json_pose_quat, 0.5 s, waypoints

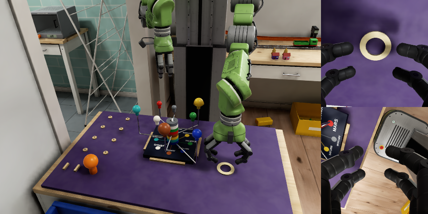R 307 -91 1007, 0 0 -100, -92 -39 0, 29, tips 19 -22 147, 18 23 147, -18 22 146, -18 -22 146. L 577 173 836, 0 0 -100, -11 99 0, 52, tips 19 34 134, 18 -34 134, -18 -34 133, -18 34 133. Base. Camera 1203 155 1408, -82 -25 -52, -26 96 -6
{"right": {"position": [0.307, -0.091, 1.007], "rotation": [0.000, -0.835, 0.550, 0.000], "gripper": 0.029, "thumb": [0.019, -0.022, 0.147], "index": [0.018, 0.023, 0.147], "middle": [-0.018, 0.022, 0.146], "ring": [-0.018, -0.022, 0.146]}, "left": {"position": [0.577, 0.173, 0.836], "rotation": [0.001, 0.054, -0.999, 0.000], "gripper": 0.052, "thumb": [0.019, 0.034, 0.134], "index": [0.018, -0.034, 0.134], "middle": [-0.018, -0.034, 0.133], "ring": [-0.018, 0.034, 0.133]}, "base": [0.000, 0.000, 0.000]}

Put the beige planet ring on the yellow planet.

{"right": {"index": [0.018, 0.023, 0.146], "ring": [-0.018, -0.022, 0.147]}, "left": {"position": [0.578, 0.175, 0.807], "gripper": 0.053, "middle": [-0.018, -0.034, 0.134]}}
